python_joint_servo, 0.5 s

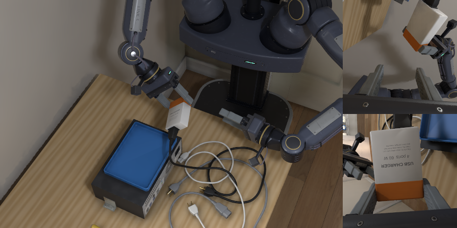R joints -8 38 -14 98 -132 -52 -42, 506 -71 170, 8 73 -68, 14 -68 -72, 68. L joints 51 85 69 82 -8 69 11, 486 70 153, -21 -98 -4, 34 -11 94, 53. Torso joints 532. Camera 1363 299 1391, -54 -25 -81, -38 92 -3
right.servo_j([-0.139, 0.662, -0.245, 1.707, -2.311, -0.910, -0.740])
right.gripper.move(0.068)
left.servo_j([0.887, 1.492, 1.196, 1.424, -0.146, 1.199, 0.184])
left.gripper.move(0.053)
torso.move(0.532)

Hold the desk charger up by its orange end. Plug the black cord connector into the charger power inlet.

right.servo_j([-0.287, 0.741, -0.395, 1.508, -2.558, -0.885, -0.688])
right.gripper.move(0.058)
